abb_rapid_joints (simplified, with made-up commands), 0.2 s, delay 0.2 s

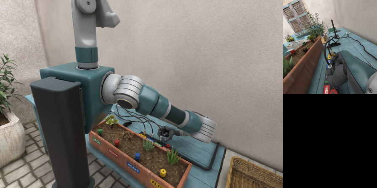R joints 33 59 -66 63 145 -84 -63, 362 -266 66, -64 55 -54, 58 80 13, 2, tips 18 34 106, 19 58 108, 6 45 62, -10 43 55, -22 42 50. Torso joints 790. Base. Camera -374 -347 690, 88 27 -40, 32 -95 6
MoveAbsJ [33.3,59.2,-65.7,63.4,145.1,-83.7,-62.6], v10, fine, tool0;
g_MoveTo 2.3;
Set_thumb [18.3,34.3,106.0];
Set_index [18.7,57.9,108.0];
Set_middle [6.5,45.3,62.4];
Set_ring [-10.3,43.0,55.2];
Set_little [-22.1,42.0,50.2];
Set_torso [789.7];
Set_base [0.0,0.0,0.0];

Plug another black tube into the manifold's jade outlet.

MoveAbsJ [33.2,58.1,-65.8,62.3,144.7,-83.7,-63.0], v40, fine, tool0;
g_MoveTo 0.0;
Set_thumb [18.3,41.5,102.9];
Set_index [20.3,49.0,102.9];
Set_middle [6.5,45.2,62.4];
Set_ring [-10.8,43.4,55.0];
Set_little [-21.5,41.7,50.6];
Set_base [0.0,-0.2,0.0];
